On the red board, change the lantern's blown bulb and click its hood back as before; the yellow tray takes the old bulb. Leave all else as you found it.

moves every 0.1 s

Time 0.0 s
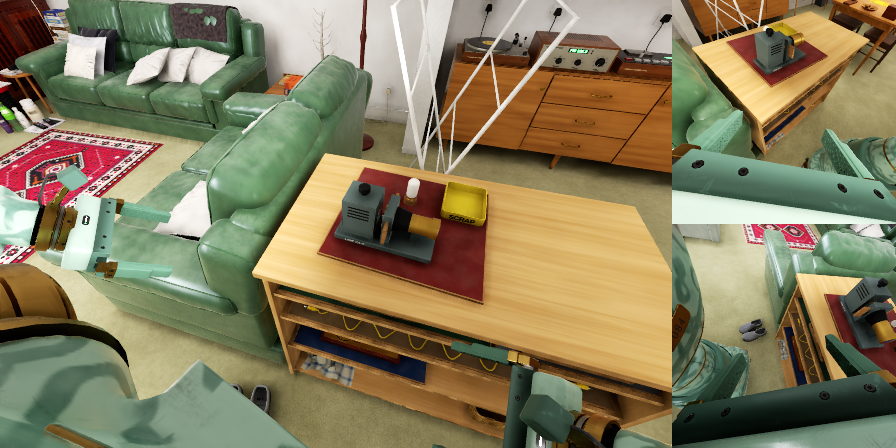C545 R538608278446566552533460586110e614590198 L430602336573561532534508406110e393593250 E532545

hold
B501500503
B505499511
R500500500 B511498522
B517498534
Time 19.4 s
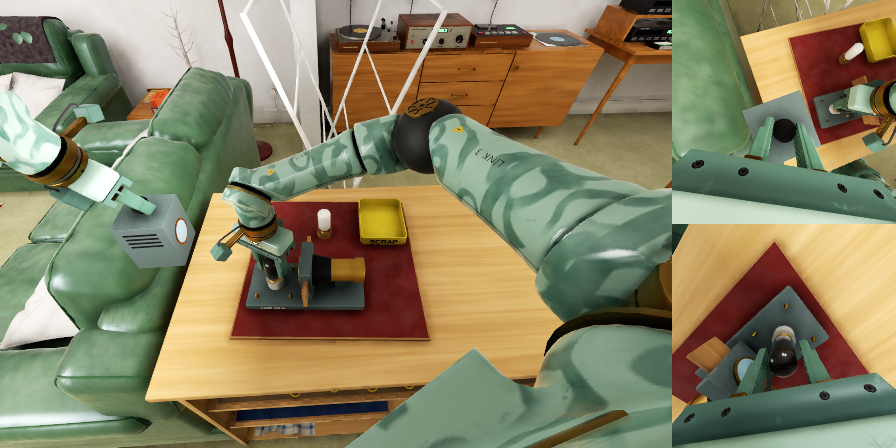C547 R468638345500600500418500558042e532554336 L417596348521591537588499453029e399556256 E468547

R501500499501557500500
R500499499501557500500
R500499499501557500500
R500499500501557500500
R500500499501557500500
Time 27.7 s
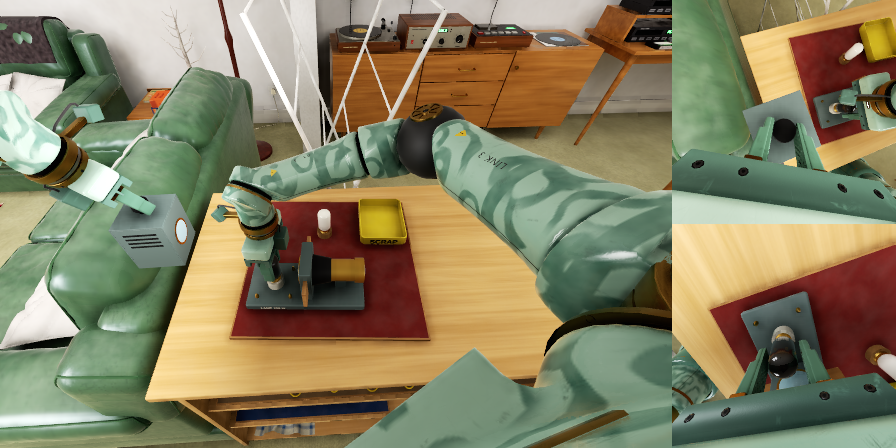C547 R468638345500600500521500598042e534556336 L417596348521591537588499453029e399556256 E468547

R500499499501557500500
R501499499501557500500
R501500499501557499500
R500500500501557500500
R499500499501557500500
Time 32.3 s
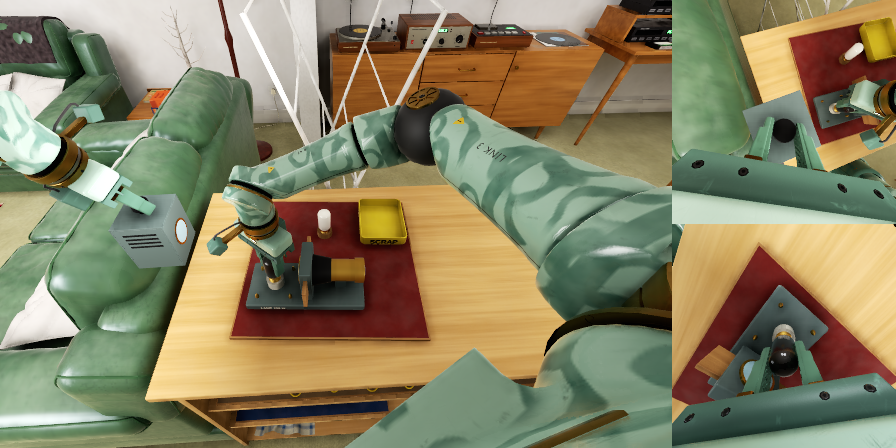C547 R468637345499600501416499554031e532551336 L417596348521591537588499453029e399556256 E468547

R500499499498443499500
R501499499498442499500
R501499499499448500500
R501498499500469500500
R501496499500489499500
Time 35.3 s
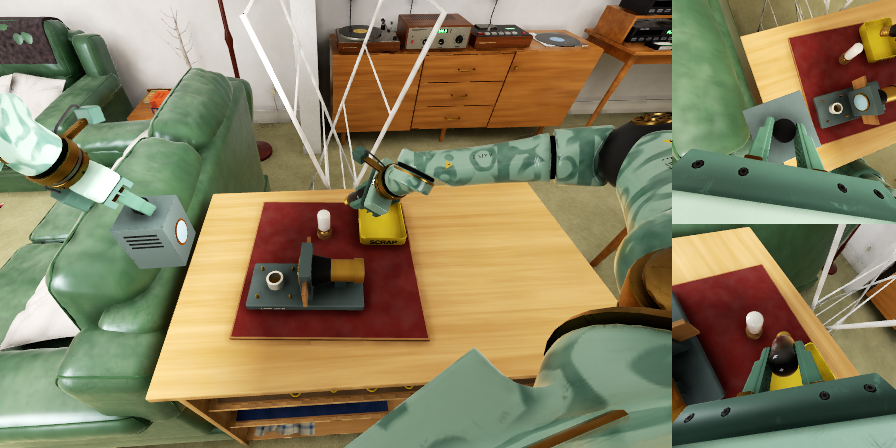C547 R517625388457572554543464583031e596555325 L417597348521591537588499453029e399556256 E468547

R535527527491528529500
R529524523491524526500
R520517516493517519500
R512511509496510511500e502517493
R505505504498505505500
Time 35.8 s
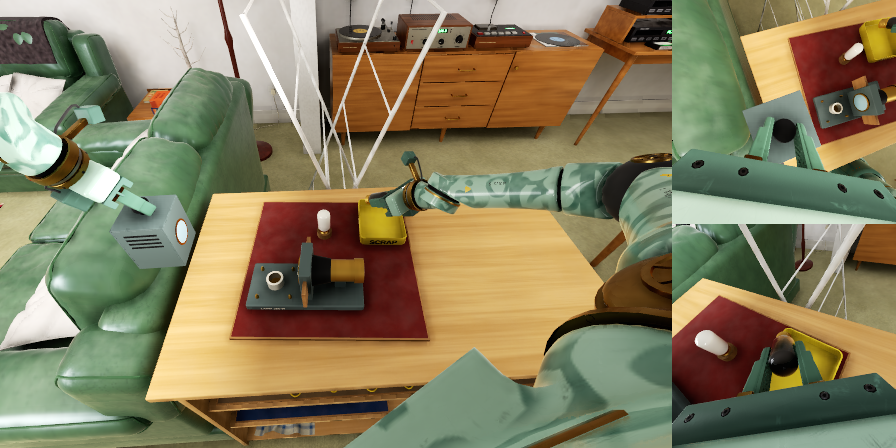C547 R531635398451562562578499563031e600564319 L417597348521591537588499453029e399556256 E468547

hold
hold
hold
hold
R500500499
R501505499
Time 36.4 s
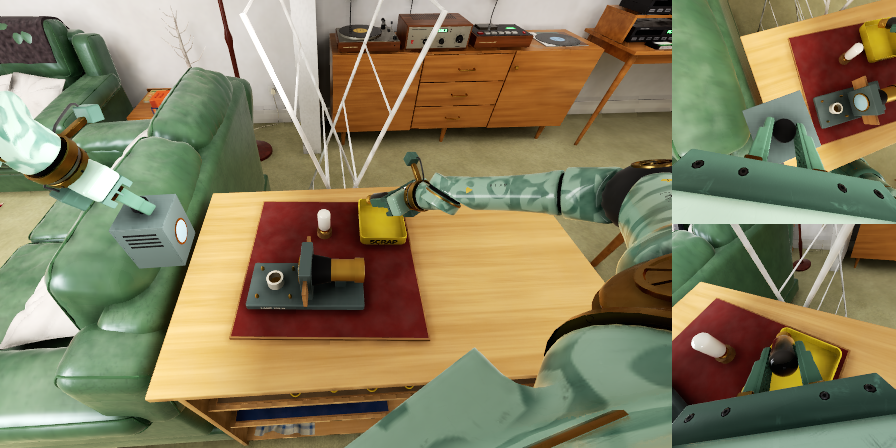C547 R531635399451561562579500561031e600565319 L417596348521591537588499453029e399556256 E468547

R501512499
R502520498
R502526497e494524493
R502522498
R501515499500500500517
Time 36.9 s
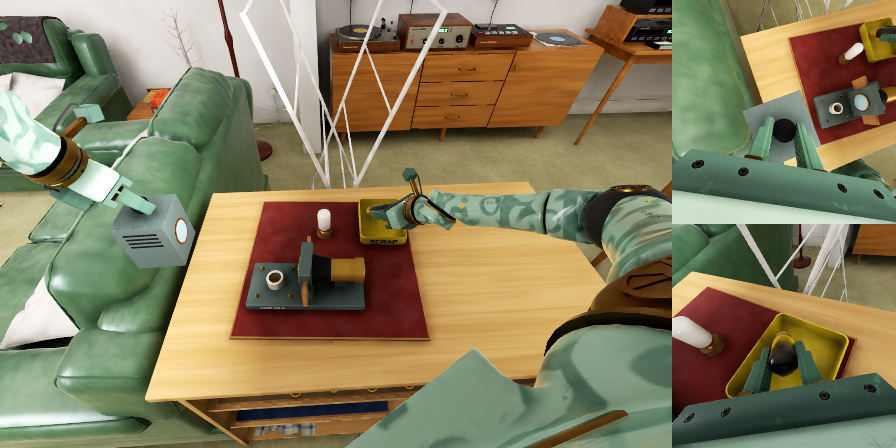C547 R532646398451561562579500562031e597573317 L417596348521591537588499453029e399556256 E468547

R500506500
hold
hold
hold
R501500499
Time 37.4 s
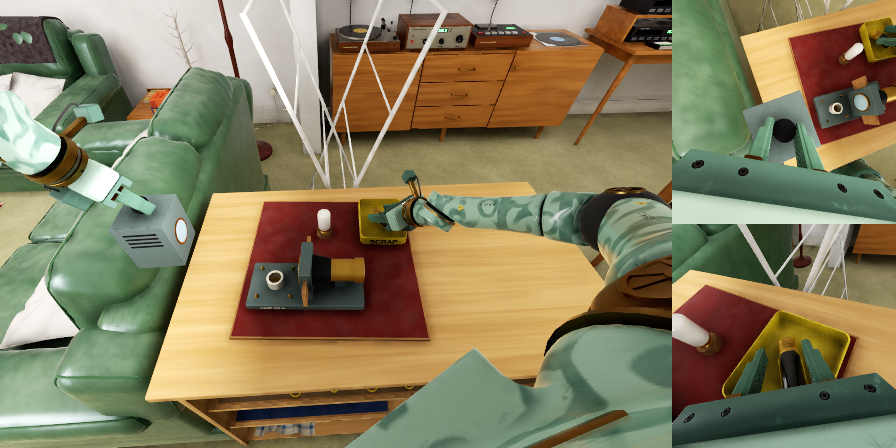C547 R532647398451561562579500562048e596574317 L417596348521591537588499453029e399556256 E468547

hold
hold
hold
R500492499
R501484498e508495496
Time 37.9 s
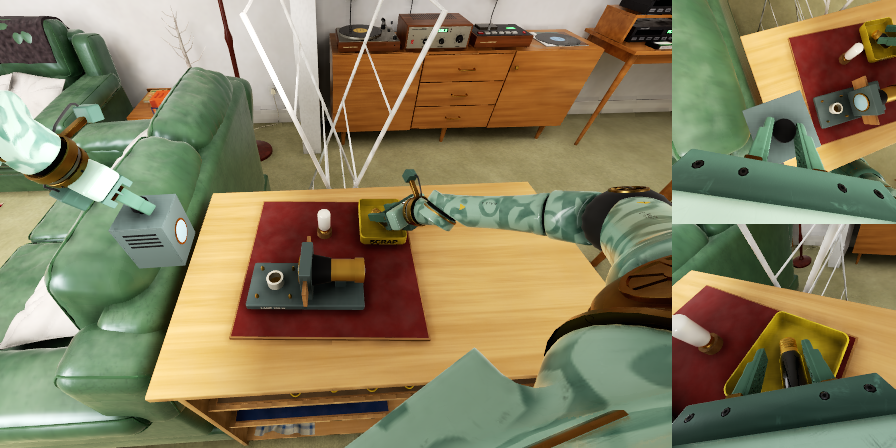C547 R532645398451561562579500562048e597574317 L417596348521591537588499453029e399556256 E468547

R501473497501498497500e512488497
R500467495502494492500e512478502
R493470495503486484500e504471511
R488479495503480476500e494475516
R486486496502475471500e487482517
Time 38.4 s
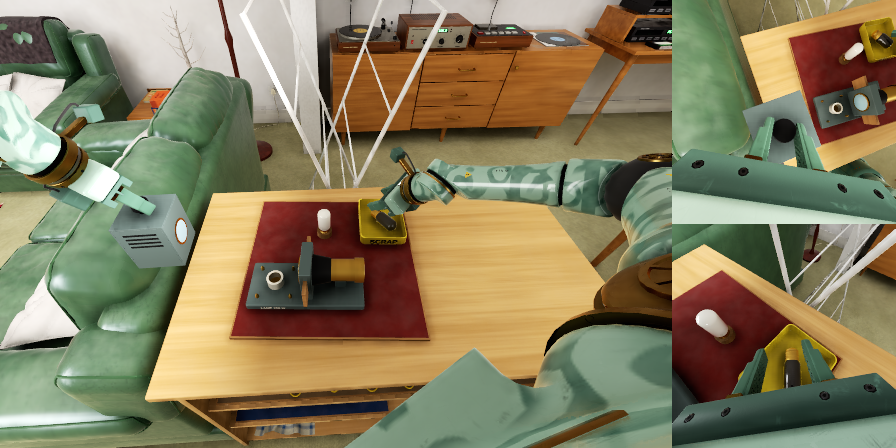C547 R529632396457572555561478576048e600563319 L417596348521591537588499453029e399556256 E468547

R484489495502471470500
R483489495501468471500
R482490495500466472500
R480491494500465474500
R478492493499463475500
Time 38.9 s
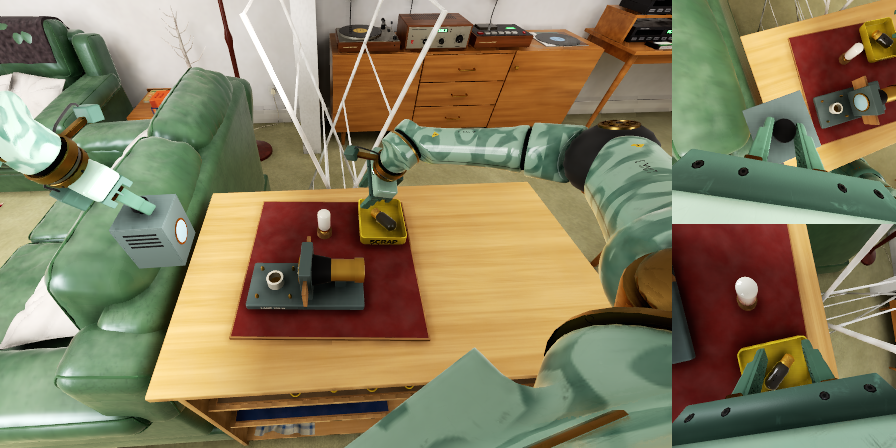C547 R520628394471588536500462592048e588558329 L417596348521591537588499453029e399556256 E468547

R477494493498461477500
R475495493497460479500
R473496492496459481500
R472497491495458483500
R471498490493457485500
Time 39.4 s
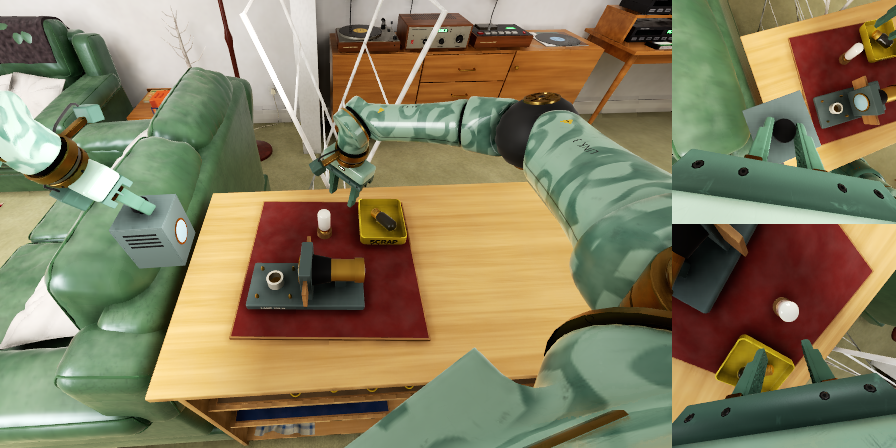C547 R505626389489599513421483560048e567553337 L417596348521591537588499453029e399556256 E468547

R471499490492458487500
R475500492493461490500
R481502494494466493500
R490506496496477496500
R496510498499487499500
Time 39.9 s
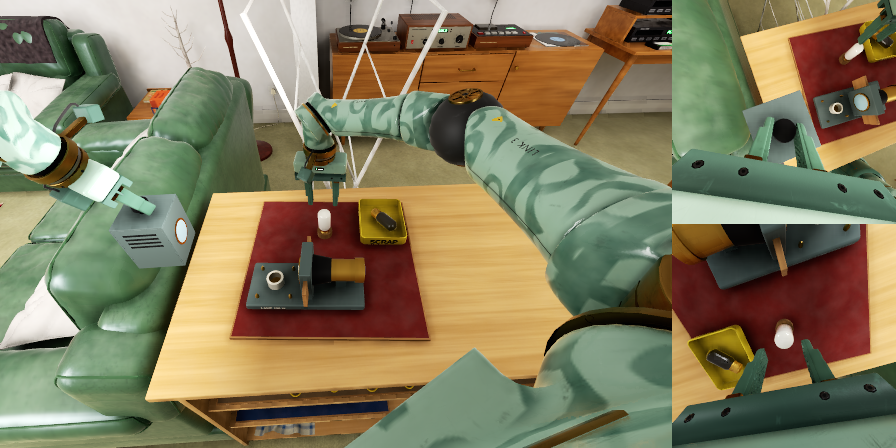C547 R495628387500600500400500510048e545553338 L417596348521591537588499453029e399556256 E468547

R500512499500494500500
R501510499
R501506499
hold
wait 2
R500503500
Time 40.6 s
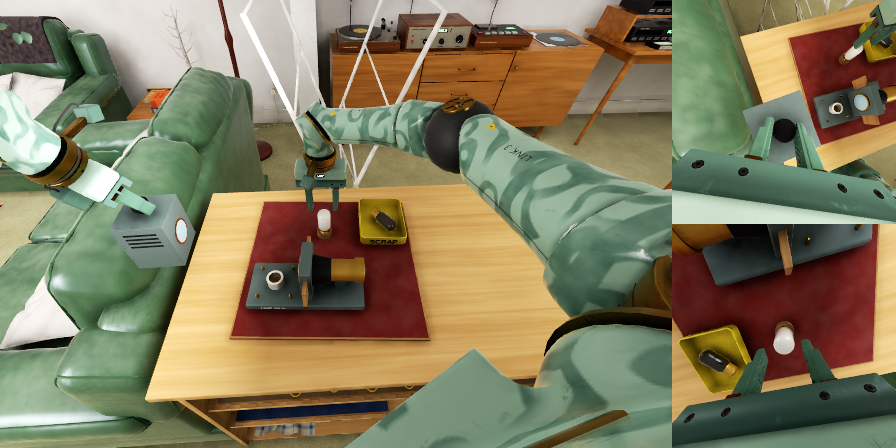C547 R495632386500600500400500504048e543555338 L417596348521591537588499453029e399556256 E468547

R500509501
R500515500
R501520500501500500500
R501521500
R500520499
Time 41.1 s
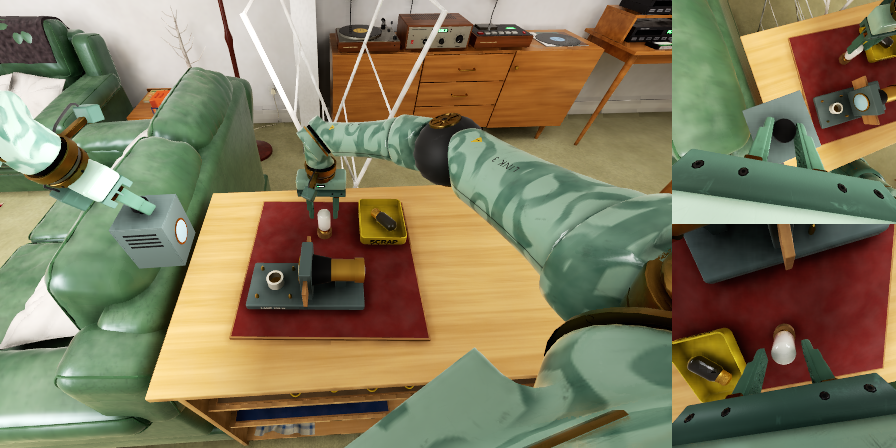C547 R495639387500600500400500504048e540560336 L417596348521591537588499453029e399556256 E468547

R500515499
R500511499500500500480
hold
R501501500
hold
hold
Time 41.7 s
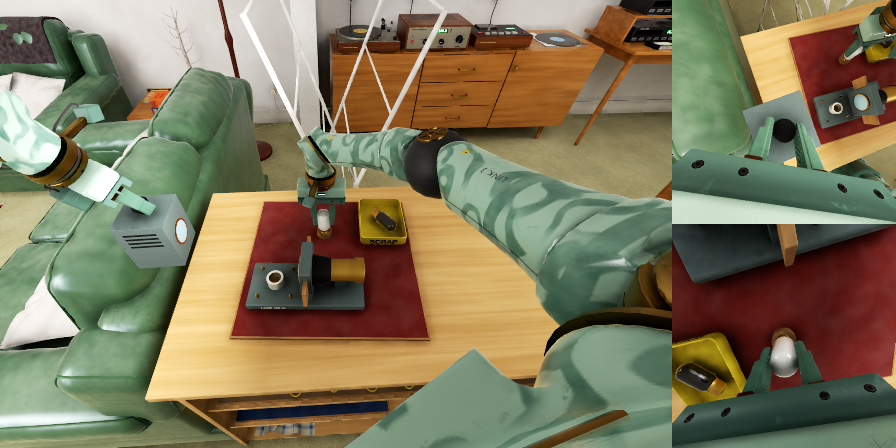C547 R495645387500600500400500504031e537563335 L417596348521591537588499453029e399556256 E468547

R501494500500500500496
R501486500500499500500
R500473500500496500500
R498464498500493500500
R489466494500489500500
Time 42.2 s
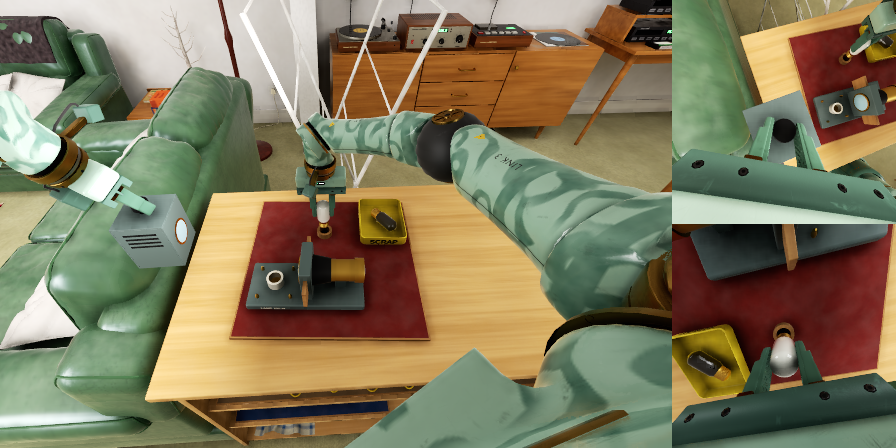C547 R495635387500600500400500499031e542557337 L417596348521591537588499453029e399556256 E468547

R477474488500486500500
R463485480500484500500
R454493472500483500500
R456496461500482500500
R466495453500481500500
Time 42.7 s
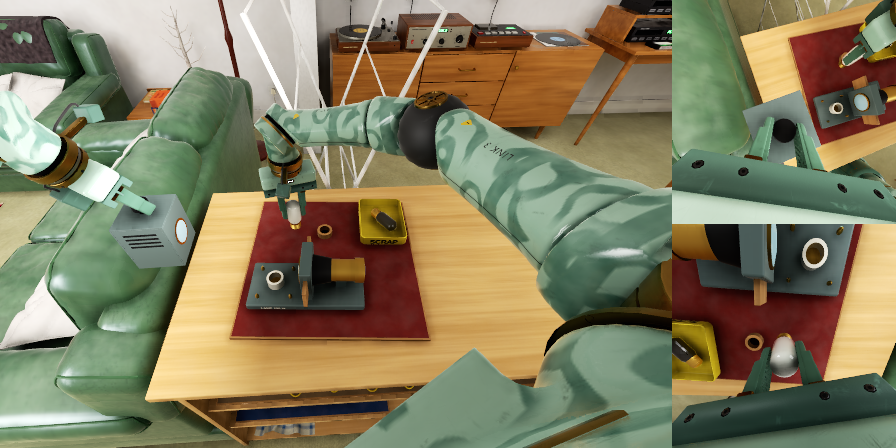C547 R478628377500600501404500473031e533552336 L417596348521591537588499453029e399556256 E468547

R479495446500481500500
R488495443499483500500
R494497447499485500500
R496500456499487500500
R498506473499491500500
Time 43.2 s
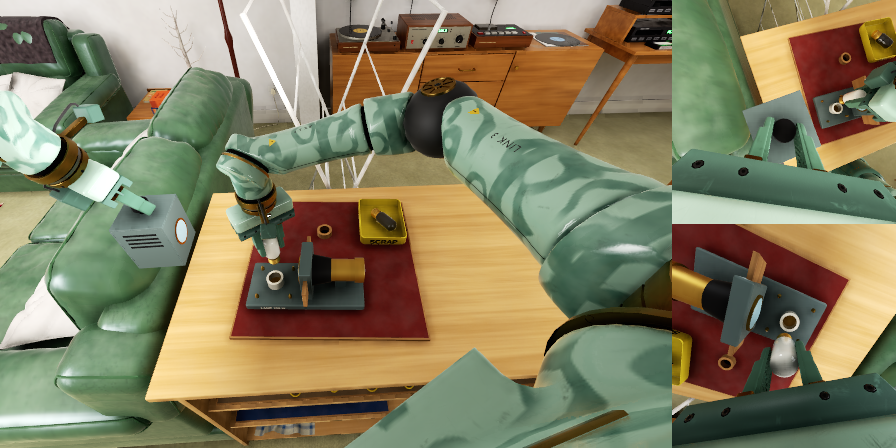C547 R468627348500600501418501443031e535549337 L417596348521591537588499453029e399556256 E468547

R499511489499494500500
R500513497
R501510500
R501506500
hold
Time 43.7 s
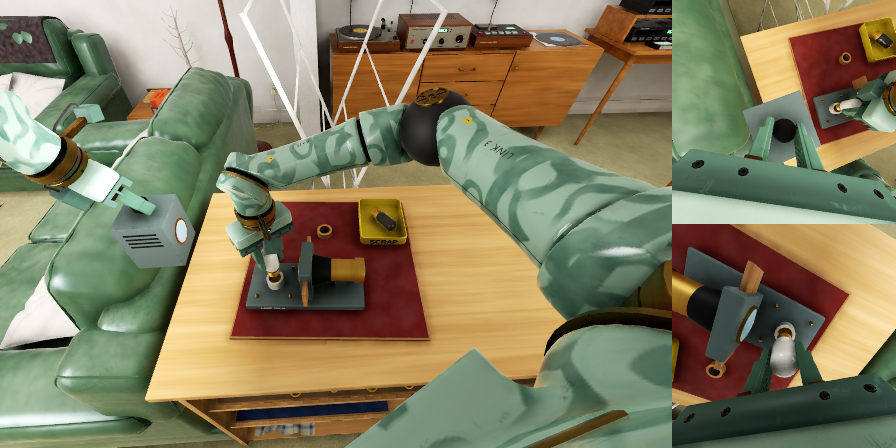C547 R468632345500600500421500439031e534552337 L417596348521591537588499453029e399556256 E468547

hold
hold
R501503499
R500506498
R500509498
R500509498
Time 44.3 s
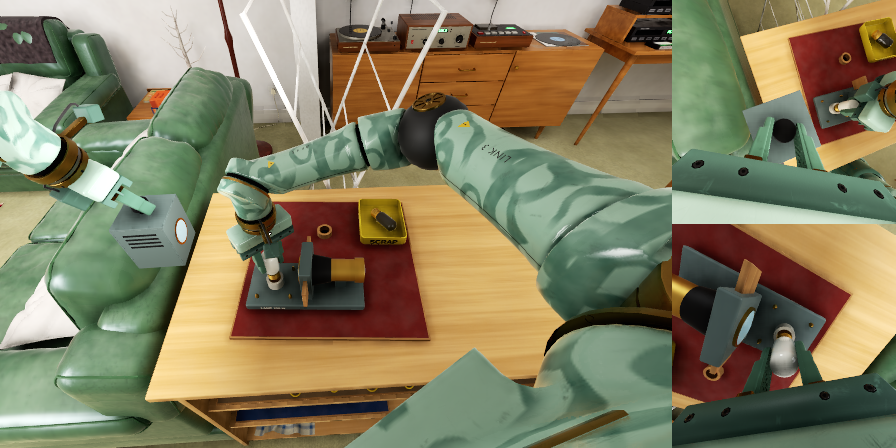C547 R468635345500600500421500439031e534553336 L417596348521591537588499453029e399556256 E468547

R501509499
R500507500501504501500
R500504500501523501500
R499504500501544500500
R499504500501555500500
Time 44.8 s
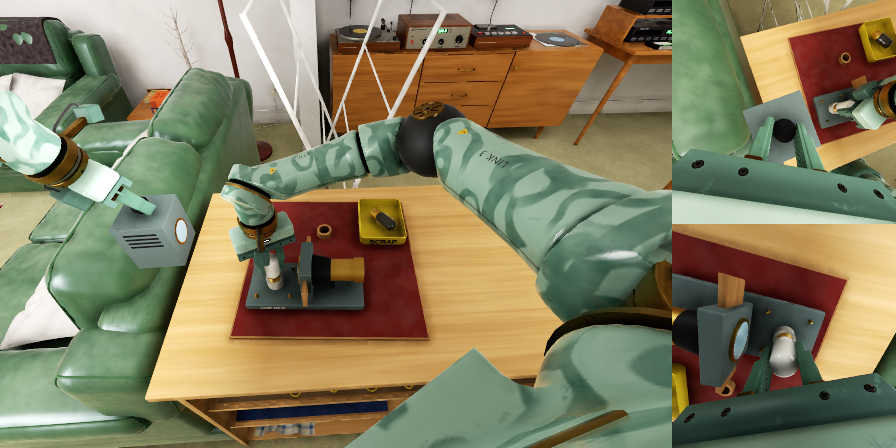C547 R468637345500600500406500467031e534556336 L417596348521591537588499453029e399556256 E468547

R500504500501557500500
R500504500501558500500
R500504500501558500500
R500504500501558499500
R500504500501557499500
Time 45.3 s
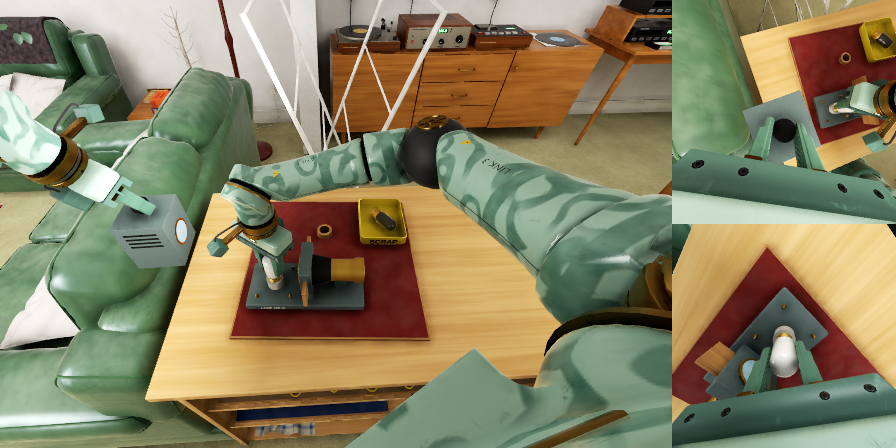C547 R467637345499600500424499565031e535560335 L417596348521591537588499453029e399556256 E468547

R500504500501558499500
R500504500501558500500e503515496
R500504499501557500500e503516496
R500503499501558500500
R500503499501558500500
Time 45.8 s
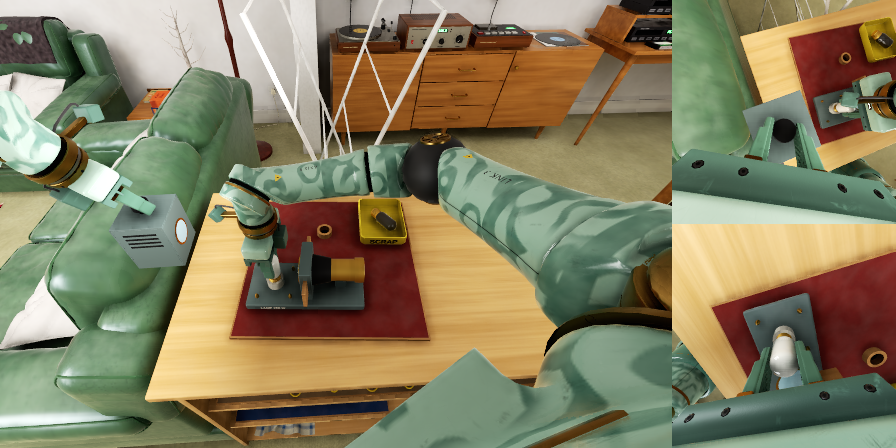C547 R468637345500600500517500599031e537566334 L417596348521591537588499453029e399556256 E468547

R500503499501558500500
R500503498501558500500
R500503498501558500500
R500503498501557500500
R500503498501558500500e500510496
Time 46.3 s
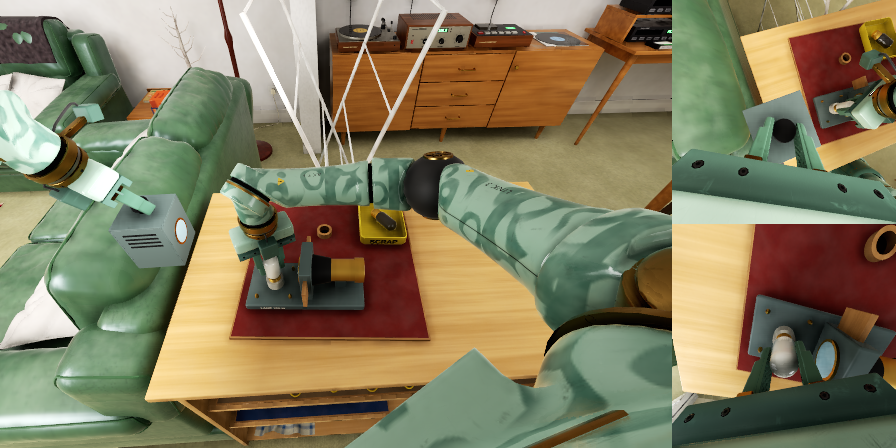C547 R468637345500600500594500535031e538572332 L417596348521591537588499453029e399556256 E468547

R500503498501558500500e499505498
R499503497501558500500e498502499
R499503497501558499500e498501499
R499503498500557499500e498502498
R499503498500557500500e498503498
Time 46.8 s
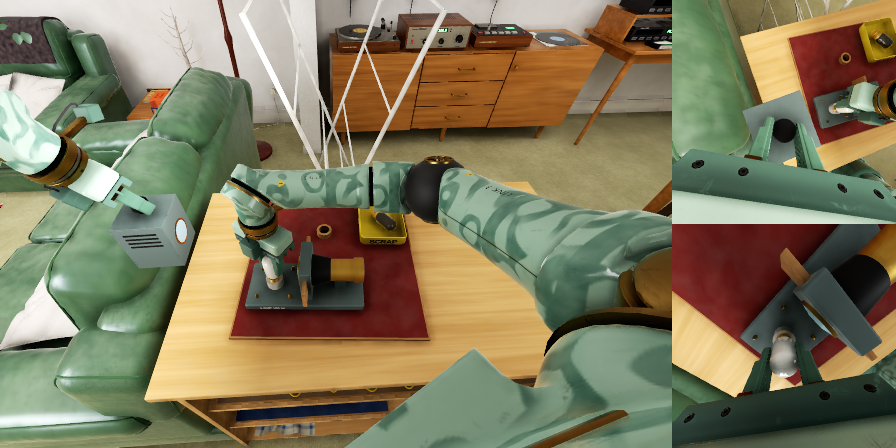C547 R468637345500600501577501436031e538573331 L417596348521591537588499453029e398556256 E468547

R499503498500557500500e498502499
R498503498500558500500
R498503498500554500500
R498503498500534500500
R498503498500513500500
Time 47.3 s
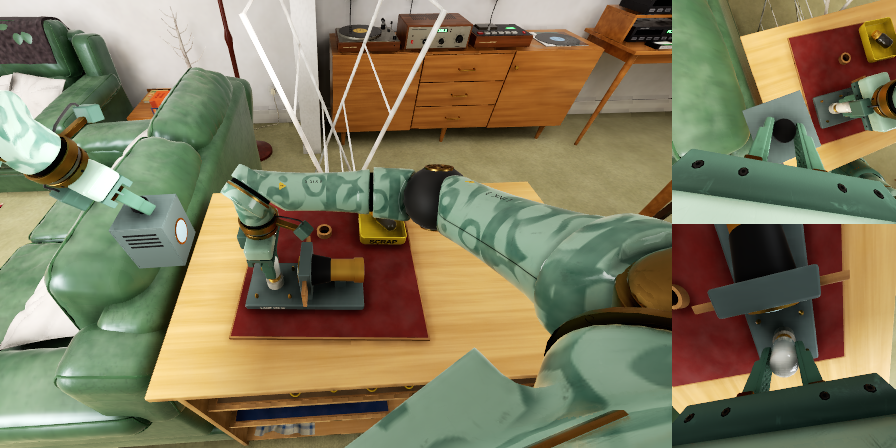C547 R468638345500600500497500400031e538575330 L417596348521591537588499453029e398556256 E468547

hold
hold
R499500500
hold
hold
hold
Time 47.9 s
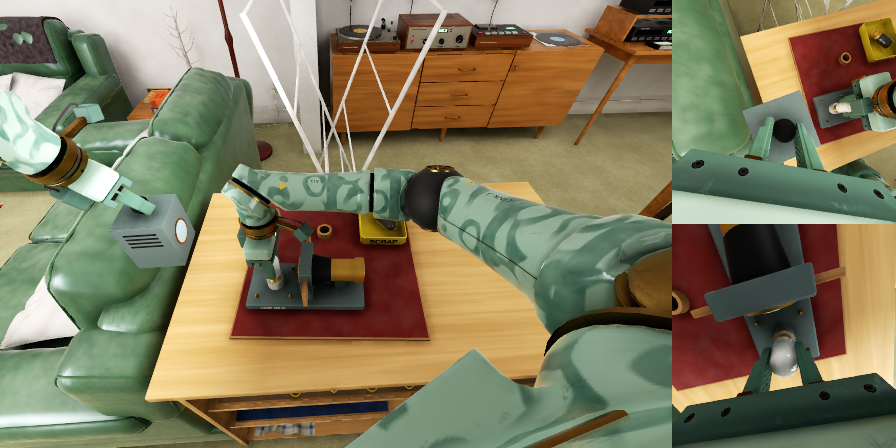C547 R468638345500600500495500400031e538575330 L417596348521591537588499453029e398556256 E468547

R500499500
hold
hold
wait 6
R501499500500500500511
hold
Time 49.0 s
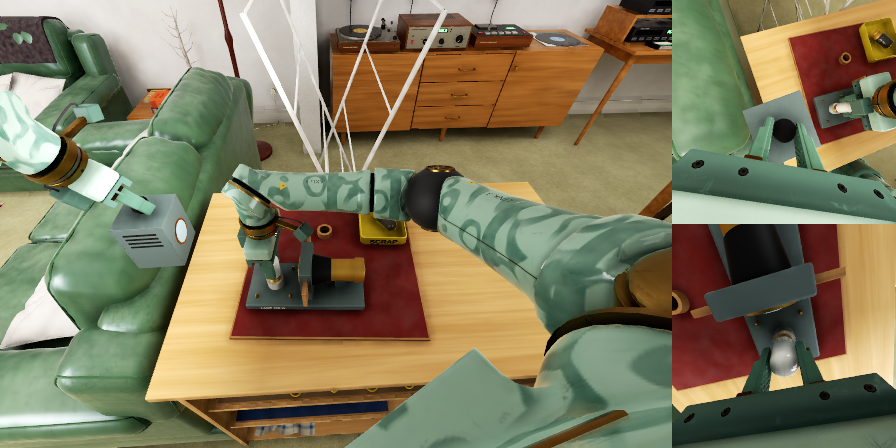C547 R468637345500600500495500400042e539575330 L417596348521591537588499453029e399556256 E468547

R500500499
hold
R500501499500490500500
R499502499500468500500
R499502499500451500500
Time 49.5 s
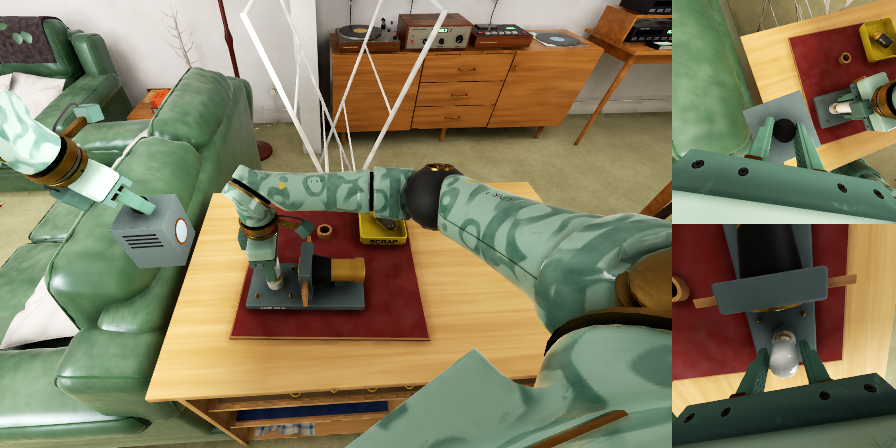C547 R468638345500600500515500401042e538574331 L417596348521591537588499453029e399556256 E468547

R499500499500444500500
R500500499499443500500
R500499499499442500500
R501499500499443500500
R501499500500443500500
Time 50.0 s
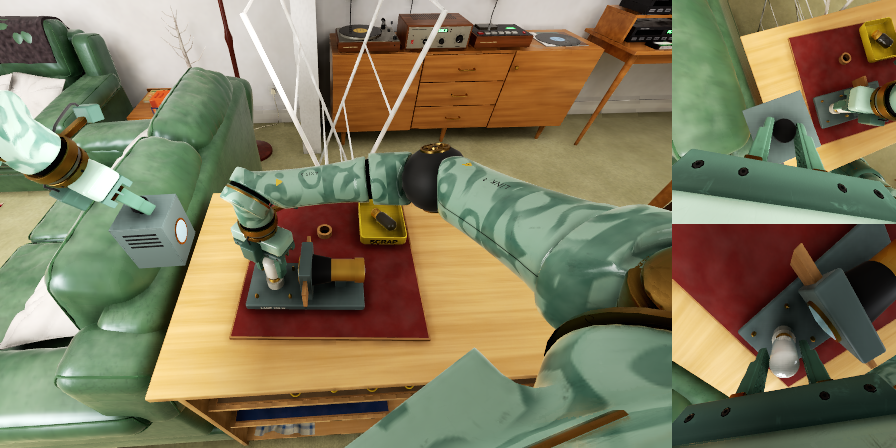C547 R468638345500600500593500463042e537568333 L417596348521591537588499453029e399556256 E468547

R501500499500443500500
R500499499499443500500
R500499499499443500500
R500499500499443500500
R501499500499443500500
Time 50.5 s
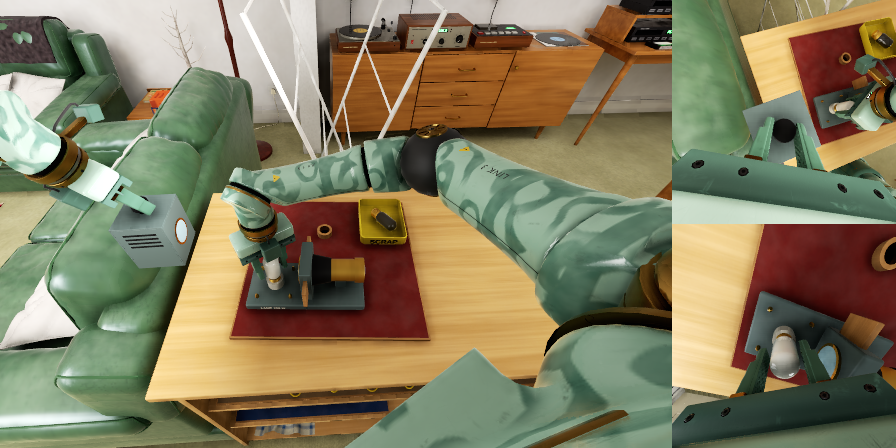C547 R468638345500600500579500561042e535562335 L417596348521591537588499453029e399556256 E468547

R501500500499443500500
R500500499499443500500
R500499499499443500500
R501499499499444500500
R501499500499443500500
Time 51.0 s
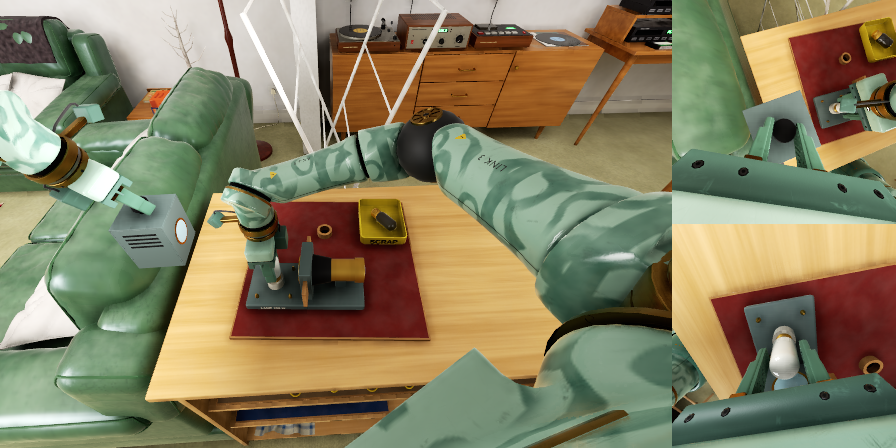C547 R468638345500600500487500599042e534557336 L417596348521591537588499453029e399556256 E468547

R500500500499443500500
R500499500499443500500
R500499499499443500500
R501499499499443500500
R501500500499443500500
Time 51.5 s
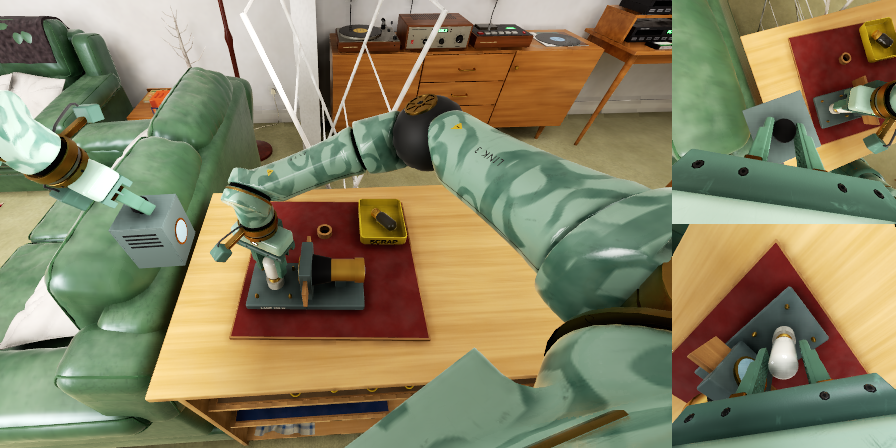C547 R468638345500600500408500538042e532553336 L417596348521591537588499453029e399556256 E468547

R501500500499443500500e499497500
R500499500499443500500
R500499499499443500500
R500499499500454500500
R501500499500475500500
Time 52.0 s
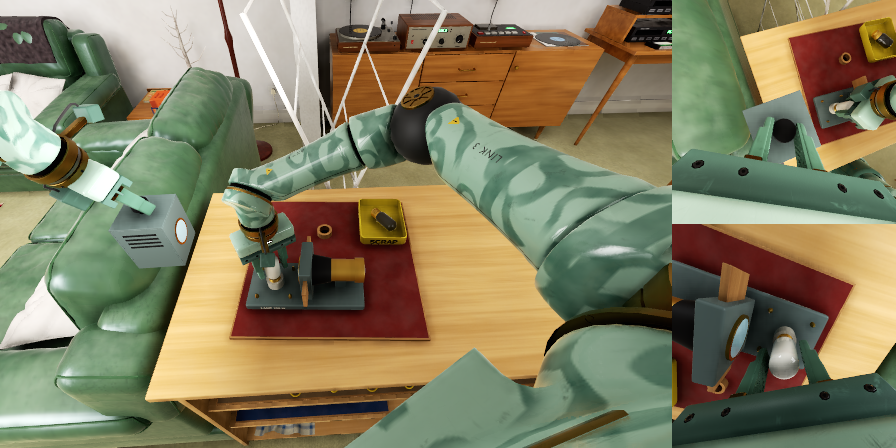C547 R468638345500600500417500444042e531550336 L417596348521591537588499453029e399556256 E468547

hold
R500499500
R500499500500500500486
hold
hold
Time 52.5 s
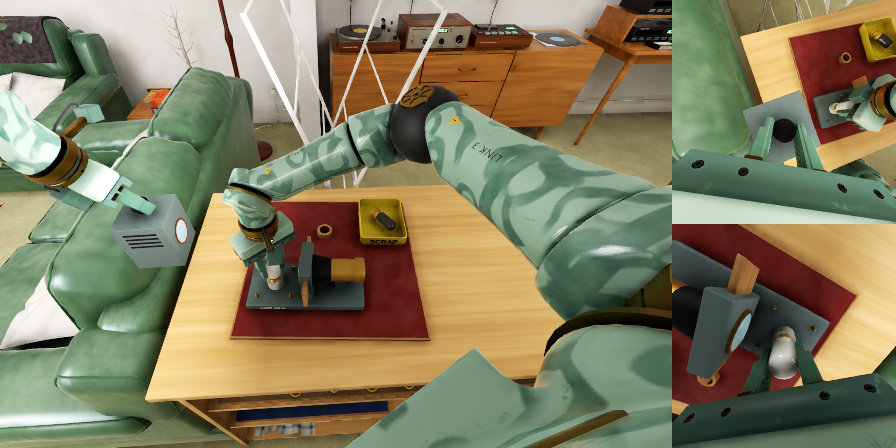C547 R468638345500600500421500438032e531550336 L417596348521591537588499453029e399556256 E468547

hold
R501499499500511500496
R501499499500533500500
R501500499501550500500
R501500499501556500500
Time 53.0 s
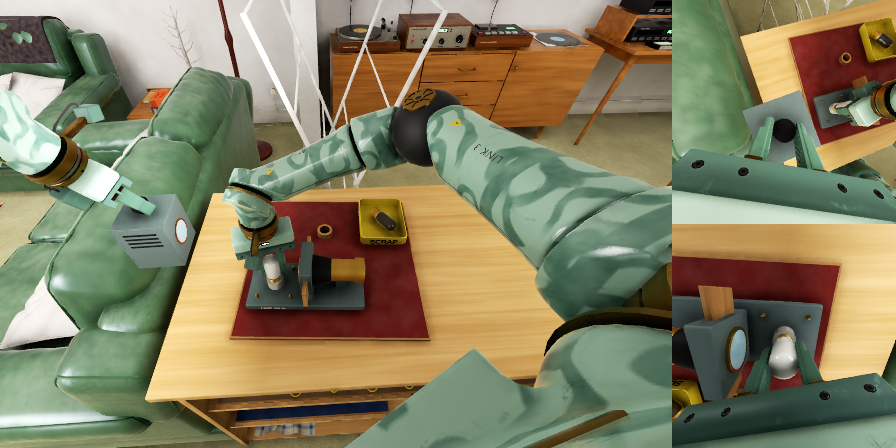C547 R468638345500600500401500485031e531551336 L417596348521591537588499453029e399556256 E468547

R501499499501557500500
R500499499501557500500
R500499499501557500500
R500499499501557500500
R500499499501557500500
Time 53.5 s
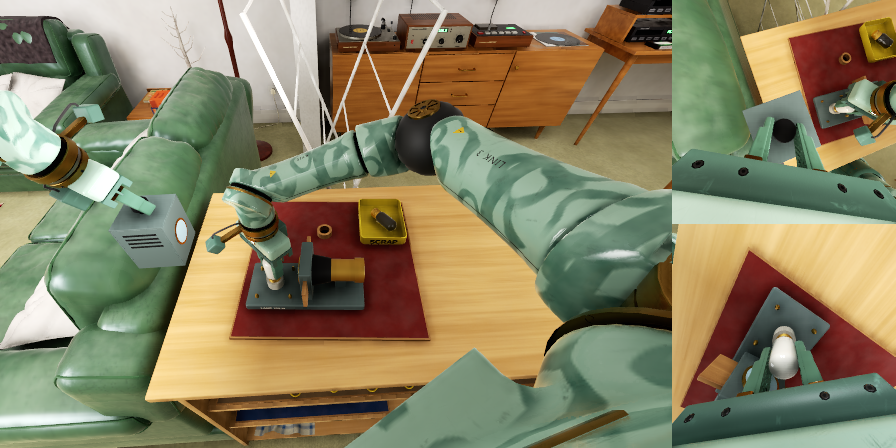C547 R468639345500600500430500571031e533555336 L417596348521591537588499453029e399556256 E468547

R500499499501557500500
R500499499501557500500
R500499499501557500500
R500499499501557500500
R500499499501557499500
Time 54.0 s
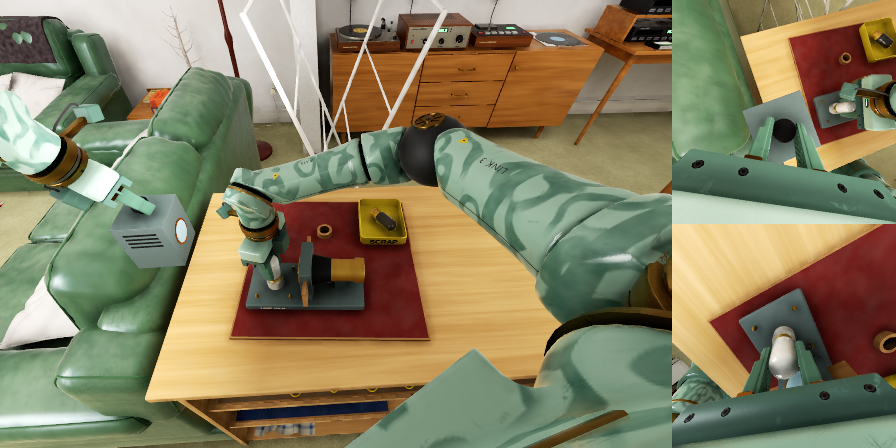C547 R468639345499600500536500593031e535559335 L417596348521591537588499453029e399556256 E468547

R500499499501557499500
R500499499501557500500
R500499499501557500500e503513497
R500499499501558499500
R500499499501557499500
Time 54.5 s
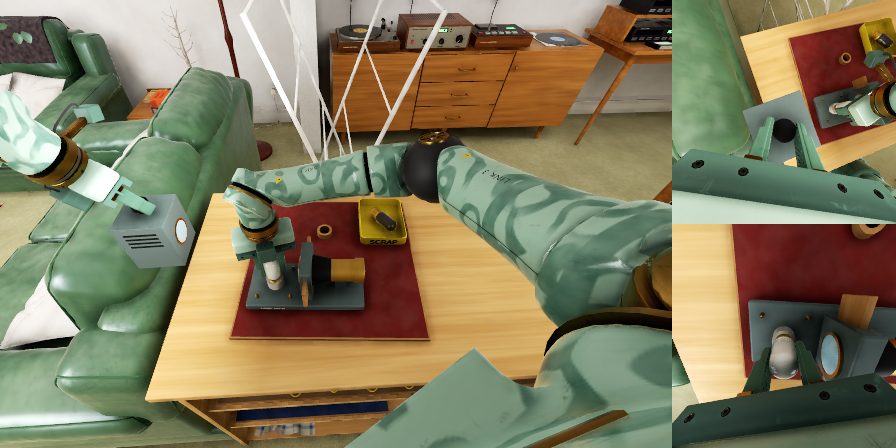C547 R468639345499600500599501515031e536565334 L417596348521591537588499453029e399556256 E468547

R500499499501557499500
R500499499501557499500
R500499499501557499500
R499499499501557499500
R499499499501557499500
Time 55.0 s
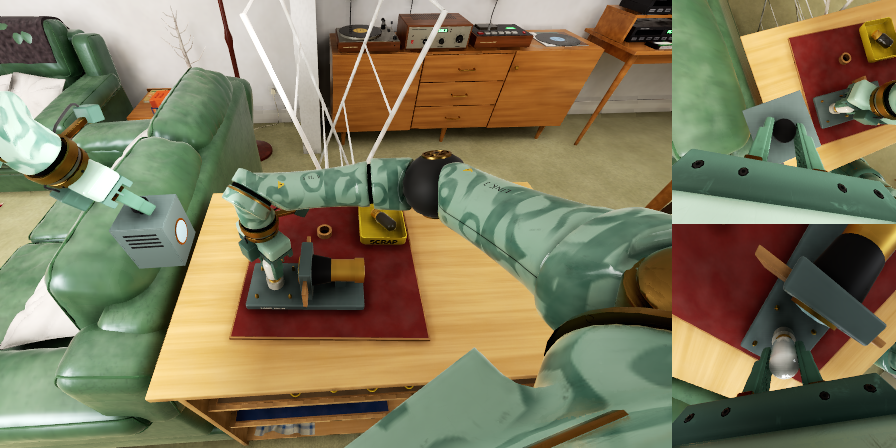C547 R468639345500600500571500430031e537571332 L417596348521591537588499453029e399556256 E468547

R499499499501557500500
R499499499500557500500
R499499499500547500500
R499499499500525500500
R499498499500507500500
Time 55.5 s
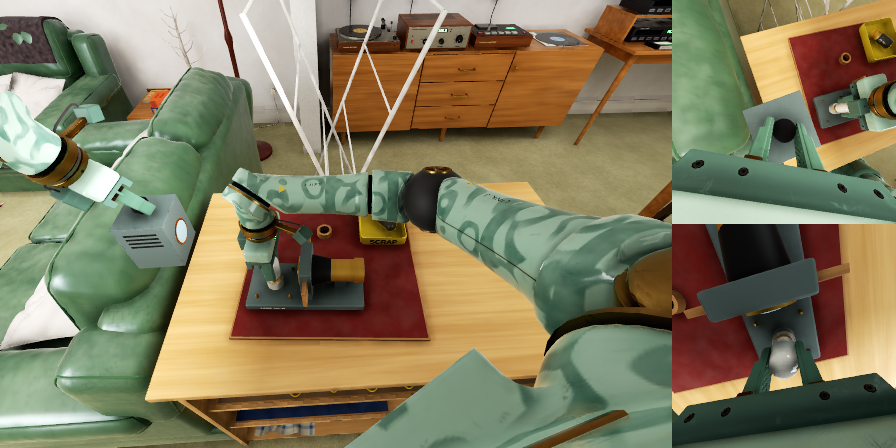C547 R468639345500600500494500400031e538576330 L417596348521591537588499453029e399556256 E468547

hold
hold
R499498499500499500511
hold
hold
R501500499
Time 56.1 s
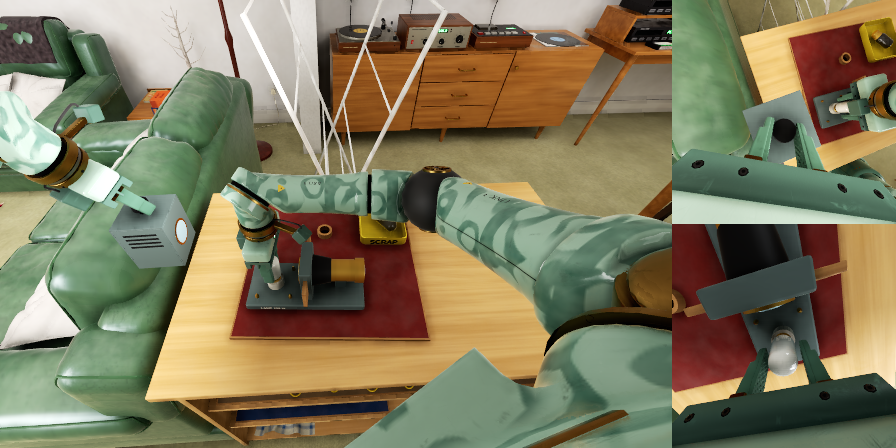C547 R468639345500600500494500400042e538575330 L417596348521591537588499453029e399556256 E468547

R501500499500489500500
R501500499500468500500
R501500500500450500500
R501499500500444500500
R501499500499443500500
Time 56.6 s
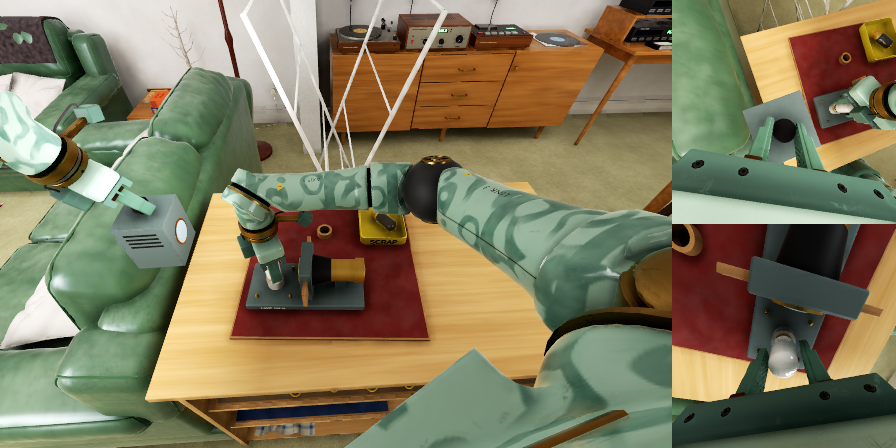C547 R468639345500600501553501415042e537572332 L417596348521591537588499453029e399556256 E468547

R500499499499443500500
R500499499499443500500
R500499499500443500500
R501500500500443500500
R501500500499443500500
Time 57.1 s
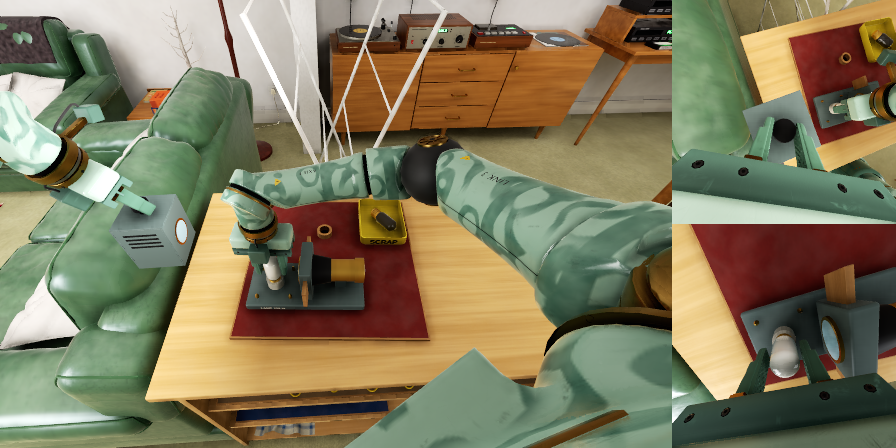C547 R468639345500600501600500503042e536565334 L417596348521591537588499453029e399556256 E468547

R500499500499443500500
R500499500499443500500
R500499500499443500500
R501499500499442500500
R501499499499443501500
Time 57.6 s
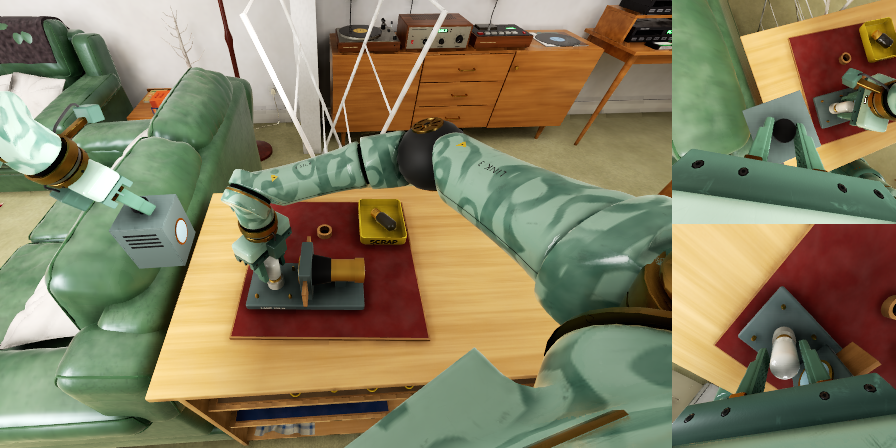C547 R468639345500600500547500588042e534560335 L417596348521591537588499453029e399556256 E468547

R500499499499443501500
R501500500500443500500
R500499500500443500500e498495501
R500499499499443500500
R500499499499443500500
